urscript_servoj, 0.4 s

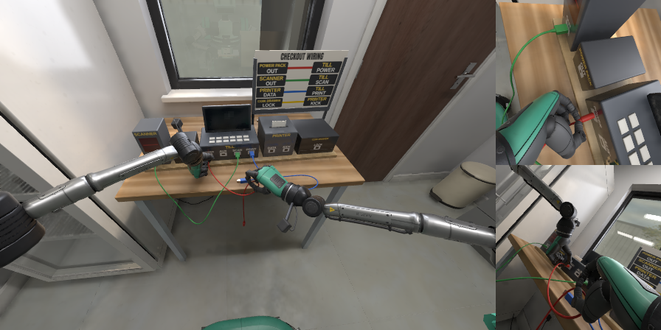R joints 62 58 -89 110 -79 -20 143, 526 -57 852, 53 51 -67, 48 47 74, 0, tips 17 38 107, 19 51 109, 7 45 64, -10 43 56, -22 42 51. L joints 75 33 -79 85 -132 65 -12, 655 83 843, 58 -60 -54, -7 -71 70, 0, tips 19 -39 105, 18 -55 110, 7 -45 63, -10 -43 56, -22 -42 51. Torso joints 227. Base. Head -6 34. Camera 152 -9 1283, 73 -8 -68, -10 -100 1
servoj([1.0797, 1.0166, -1.5561, 1.9131, -1.3874, -0.3508, 2.4920]) # right
rq_move(255) # right
set_thumb([0.017, 0.038, 0.107]) # right
set_index([0.019, 0.051, 0.109]) # right
set_middle([0.007, 0.045, 0.064]) # right
set_ring([-0.010, 0.043, 0.056]) # right
set_little([-0.022, 0.042, 0.051]) # right
servoj([1.3129, 0.5789, -1.3817, 1.4873, -2.3082, 1.1360, -0.2158]) # left
rq_move(255) # left
set_thumb([0.019, -0.039, 0.105]) # left
set_index([0.018, -0.055, 0.110]) # left
set_middle([0.007, -0.045, 0.063]) # left
set_ring([-0.010, -0.043, 0.056]) # left
set_little([-0.022, -0.042, 0.051]) # left
set_torso([0.227])
set_base([0.000, 0.000, 0.0000])
set_head([-0.0999, 0.6017])

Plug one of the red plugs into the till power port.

servoj([1.0796, 1.0181, -1.5563, 1.9159, -1.3852, -0.3515, 2.4889]) # right
set_thumb([0.018, 0.045, 0.104]) # right
set_index([0.020, 0.046, 0.105]) # right
set_ring([-0.011, 0.043, 0.056]) # right
set_little([-0.021, 0.042, 0.052]) # right
servoj([1.3118, 0.5841, -1.3823, 1.4983, -2.3128, 1.1386, -0.2088]) # left
set_thumb([0.019, -0.049, 0.100]) # left
set_index([0.021, -0.041, 0.100]) # left
set_middle([0.007, -0.044, 0.063]) # left
set_ring([-0.010, -0.043, 0.057]) # left
set_little([-0.022, -0.042, 0.052]) # left
set_base([0.000, 0.000, -0.0004])
set_head([-0.1013, 0.6017])
